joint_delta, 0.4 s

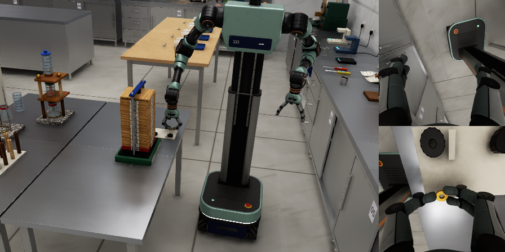R joints -39 30 87 31 -48 85, 132 -422 21, 0 0 -100, 5 -100 0, 14, tips 0 -18 129, 12 10 130, -12 15 131. L joints -59 23 137 12 -77 92, 123 281 207, 0 0 -100, -27 -96 0, 126, tips 0 75 145, 12 -74 147, -12 -74 147. Torso joints 891. Base. Camera 2116 46 1085, -88 -16 -45, -20 98 4

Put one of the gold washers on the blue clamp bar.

R446598678515410581486t500502499i500500500m500495498 L501500500500499500500 B500500500
